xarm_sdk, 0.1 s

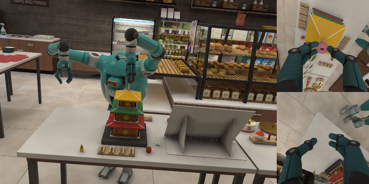R 472 -232 213, 0 0 -100, -85 53 0, 31, tips 0 -24 145, 12 23 146, -12 24 146. L 594 279 344, 1 3 -100, -82 -57 -2, 22, tips 0 19 145, 12 -19 147, -12 -21 146. Base. Camera 1713 694 678, -90 -29 -32, -33 94 8
right.set_servo_cartesian([472.4, -231.6, 213.4, -179.9, 0.0, -121.7])
right.set_gripper_position(207)
right.move_thumb(0.0, -24.2, 145.1)
right.move_index(11.5, 23.5, 146.3)
right.move_middle(-11.5, 23.6, 146.2)
left.set_servo_cartesian([594.2, 279.3, 343.7, -178.7, 0.9, -55.0])
left.set_gripper_position(150)
left.move_thumb(0.0, 19.3, 145.0)
left.move_index(11.5, -19.2, 146.6)
left.move_middle(-11.5, -21.0, 146.4)
base.move(0.0, 0.0, 0.0)

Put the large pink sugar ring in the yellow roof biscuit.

right.set_servo_cartesian([472.5, -231.7, 213.2, -179.9, -0.1, -121.8])
right.set_gripper_position(209)
right.move_thumb(0.0, -24.9, 145.2)
right.move_index(11.5, 23.9, 146.1)
right.move_middle(-11.5, 23.7, 146.1)
left.set_servo_cartesian([593.1, 279.6, 335.0, -178.8, 0.9, -55.0])
left.set_gripper_position(53)
left.move_thumb(0.0, 11.2, 142.1)
left.move_index(11.5, -13.2, 145.2)
left.move_middle(-11.5, -14.4, 144.9)
base.move(0.2, 0.0, 0.0)
